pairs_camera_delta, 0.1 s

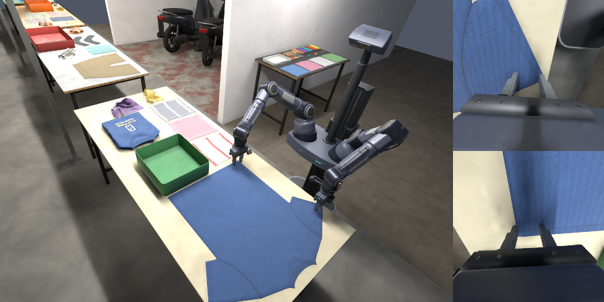R 67 68 1523, -8 76 64, -76 37 -53, 44. L 487 292 1307, -8 76 65, 76 -37 53, 44. Base. Camera 1045, 8 -76 -64

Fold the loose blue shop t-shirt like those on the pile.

R: position x=+0 y=+0 z=+0 | L: position x=+0 y=+1 z=+0 | base forward=+0 left=+0 turn_left=+0.0
